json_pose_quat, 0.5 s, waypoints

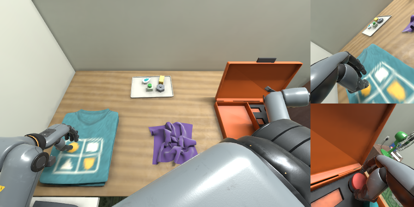R 181 -789 52, 3 -9 -100, 8 -99 9, 28, tips 16 15 123, 26 74 125, 6 45 64, -14 43 56. L 437 165 127, -2 1 -100, -81 58 2, 14, tips 17 -31 124, 25 -62 125, 6 -62 125, -14 -63 121. Base. Camera 114 -35 655, 52 -28 -81, -47 -88 0
{"right": {"position": [0.181, -0.789, 0.052], "rotation": [0.043, 0.998, 0.042, 0.013], "gripper": 0.028, "thumb": [0.016, 0.015, 0.123], "index": [0.026, 0.074, 0.125], "middle": [0.006, 0.045, 0.064], "ring": [-0.014, 0.043, 0.056]}, "left": {"position": [0.437, 0.165, 0.127], "rotation": [0.007, 0.458, -0.889, -0.009], "gripper": 0.014, "thumb": [0.017, -0.031, 0.124], "index": [0.025, -0.062, 0.125], "middle": [0.006, -0.062, 0.125], "ring": [-0.014, -0.063, 0.121]}, "base": [0.000, 0.000, 0.000]}

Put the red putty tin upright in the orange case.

{"right": {"position": [0.178, -0.792, 0.045], "rotation": [0.044, 0.998, 0.043, 0.013], "gripper": 0.013, "thumb": [0.019, 0.029, 0.121], "index": [0.025, 0.062, 0.122], "middle": [0.006, 0.044, 0.064], "ring": [-0.013, 0.043, 0.056]}, "left": {"position": [0.438, 0.165, 0.127], "index": [0.025, -0.062, 0.124], "middle": [0.006, -0.061, 0.124]}, "base": [0.001, 0.000, 0.000]}
